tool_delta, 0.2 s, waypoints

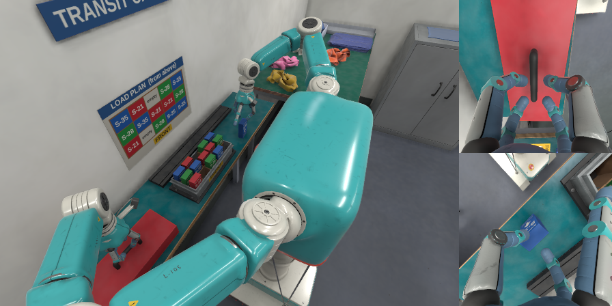R 52 632 827, -8 98 -16, -90 0 43, 28, tips 0 -20 123, 92 0 113, 0 21 123, -96 0 108. L -307 631 245, 0 100 0, 97 0 24, 33, tips 0 24 123, 23 0 123, 0 -23 123, -23 0 123. Base. Camera 744, -1 73 69, 100 2 0

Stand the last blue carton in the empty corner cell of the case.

R499500506500500500501t500501500i504500496m500500500r500500500 L500500500500500500499t500501500i500500500m500500500r500500500 B500500500
